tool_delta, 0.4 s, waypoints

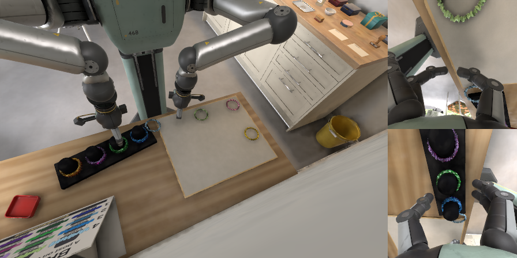R -240 601 317, -10 99 -5, -53 -2 84, 78, tips 0 -49 145, 23 46 147, 0 47 147, -23 103 129. L -10 674 487, -11 99 11, -1 11 -99, 16, tips 0 18 129, 23 -102 129, 0 -16 131, -23 -100 131. Base. Camera 713, 8 86 50, 100 -9 0

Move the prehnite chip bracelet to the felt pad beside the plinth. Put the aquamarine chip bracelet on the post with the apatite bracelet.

R376508498500507500500t500500500i500500500m500500500r500500500 L571471495503512530501t500500499i500500500m500500500r500496496 B500500500
